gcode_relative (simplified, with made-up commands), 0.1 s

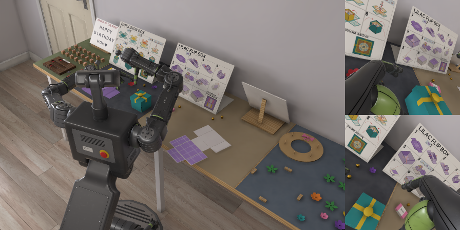R 525 46 220, 0 -1 -100, 94 -34 0, 96, tips 15 -12 123, 23 103 125, 7 106 125, -10 40 66, -22 39 59. L 575 196 113, -25 -87 -42, -96 28 -1, 96, tips 15 12 123, 24 -106 124, 6 -106 126, -10 -41 66, -22 -39 59. Base. Camera -993 -746 1340, 72 29 -63, 37 -93 -1

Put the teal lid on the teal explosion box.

M2
